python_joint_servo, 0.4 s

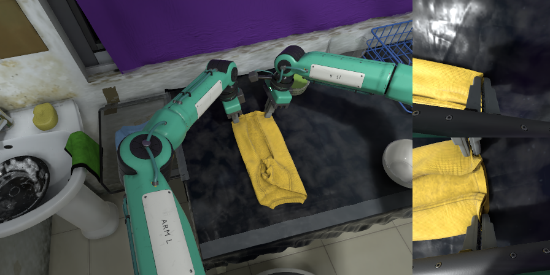R joints 83 21 -97 63 -78 74 -47, 711 -95 770, -10 23 -97, 99 -6 -11, 4. L joints 86 8 -106 52 111 -72 -53, 721 16 770, -12 -19 -97, 99 -6 -11, 3. Torso joints 541. Base. Camera 205 209 1536, 52 -9 -85, -25 -97 -6
right.servo_j([1.441, 0.364, -1.686, 1.099, -1.362, 1.291, -0.814])
right.gripper.move(0.004)
left.servo_j([1.506, 0.142, -1.845, 0.905, 1.929, -1.264, -0.926])
left.gripper.move(0.003)
torso.move(0.541)
base.move(0.000, 0.000, 0.000)

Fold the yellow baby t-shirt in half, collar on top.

right.servo_j([1.437, 0.368, -1.689, 1.106, -1.365, 1.285, -0.811])
right.gripper.move(0.003)
left.servo_j([1.503, 0.147, -1.846, 0.915, 1.926, -1.260, -0.921])
left.gripper.move(0.002)
